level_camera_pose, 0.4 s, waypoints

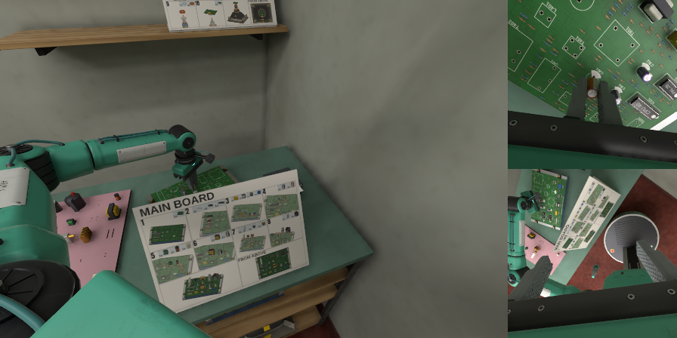R 118 -57 308, -13 98 15, 86 19 -48, 110. L -233 596 610, 0 100 0, -40 0 -91, 14. Base. Camera 1442, 0 65 76, 100 0 0
R530486327487598515586519452110 L442649402500600500460500409014 B500500500

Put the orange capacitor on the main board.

L442650403500600500460500408007
